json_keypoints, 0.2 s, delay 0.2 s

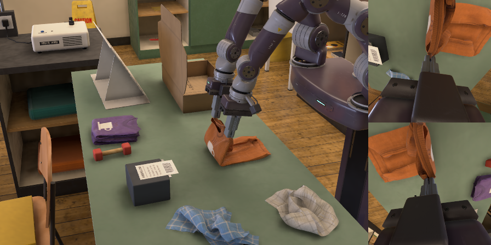R 467 -71 127, 20 6 -98, 98 -1 20, 2. L 468 64 126, 20 -6 -98, -98 -1 -20, 3. Base. Camera 934 1223 815, -23 -85 -47, -96 27 -1
{"right": {"points": [442.5, -79.0, 244.8, 455.9, -71.3, 125.3, 477.1, -71.4, 129.7]}, "left": {"points": [444.5, 71.1, 242.9, 457.1, 63.9, 123.3, 479.3, 64.1, 127.8]}, "base": [0.0, 0.0, 0.000]}

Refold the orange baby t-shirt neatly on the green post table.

{"right": {"points": [439.1, -79.0, 246.1, 453.4, -71.2, 126.7, 474.0, -71.4, 131.0]}, "left": {"points": [440.8, 71.0, 244.0, 454.4, 64.0, 124.5, 475.6, 64.1, 128.8]}, "base": [-52.9, 0.0, 0.000]}
